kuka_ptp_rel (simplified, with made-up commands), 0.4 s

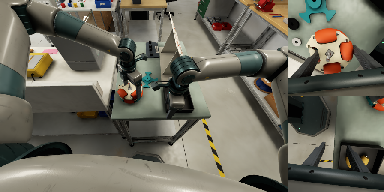R joints 84 27 -92 135 -97 91 13, 397 -73 88, 0 0 -100, 100 10 0, 69. L joints 102 32 -117 121 -91 68 47, 499 135 68, 0 0 -100, -64 -77 0, 106. Torso joints 756. Base. Head 8 56. Camera 127 11 589, 55 8 -83, 15 -99 0

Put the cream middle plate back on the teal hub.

L: PTP_REL {A1 -0.67, A2 -0.11, A3 -0.24, A4 -0.17, A5 -0.76, A6 -0.26, A7 0.20}
L: GRIP(66.3)
